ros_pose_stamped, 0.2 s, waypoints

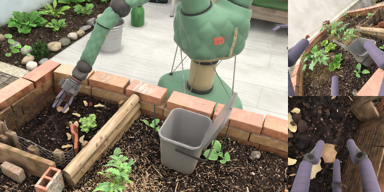R 132 -900 68, 28 -65 -71, 27 -65 71, 48. L 512 24 518, 29 -95 -7, -96 -29 -5, 102. Camera 1373 -901 1034, -75 28 -60, 33 94 3
right_pose: {position: {x: 0.1324, y: -0.8998, z: 0.0681}, orientation: {x: 0.905, y: 0.184, z: 0.077, w: 0.376}}
right_gripper: {position: 0.0483}
left_pose: {position: {x: 0.5116, y: 0.0244, z: 0.5181}, orientation: {x: 0.578, y: -0.450, z: 0.556, w: 0.393}}
left_gripper: {position: 0.1020}

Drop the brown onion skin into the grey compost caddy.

right_pose: {position: {x: 0.1250, y: -0.8812, z: 0.1031}, orientation: {x: 0.906, y: 0.184, z: 0.077, w: 0.374}}
right_gripper: {position: 0.0086}
left_pose: {position: {x: 0.5116, y: 0.0246, z: 0.5181}, orientation: {x: 0.577, y: -0.450, z: 0.557, w: 0.393}}
